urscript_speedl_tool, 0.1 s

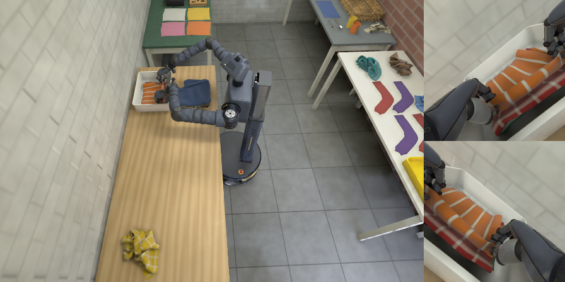R -432 1370 1456, -17 98 -10, -97 -18 -16, 0, tips 15 45 122, 23 58 126, 4 57 125, -13 52 121, -28 54 109. L -424 1370 1251, -18 98 7, 98 18 -8, 0, tips 17 -44 122, 20 -59 125, 4 -57 124, -12 -53 122, -28 -55 109. Base. Camera 1423, -1 85 53, 100 1 0

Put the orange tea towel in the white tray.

speedl(in_tool([0.012, -0.030, -0.002, 0.00, 0.00, 0.00]), a=5) # right
rq_move(255) # right
set_thumb([0.000, 0.000, 0.000]) # right
set_index([0.000, 0.000, 0.000]) # right
set_middle([0.000, 0.000, 0.000]) # right
set_ring([0.000, 0.000, 0.000]) # right
set_little([0.000, 0.000, 0.000]) # right
speedl(in_tool([0.005, 0.032, 0.000, 0.00, 0.00, 0.00]), a=5) # left
rq_move(255) # left
set_thumb([0.000, 0.000, 0.000]) # left
set_index([0.000, 0.000, 0.000]) # left
set_middle([0.000, 0.000, 0.000]) # left
set_ring([0.000, 0.000, 0.000]) # left
set_little([0.000, 0.000, 0.000]) # left
set_base([0.000, 0.000, 0.00])
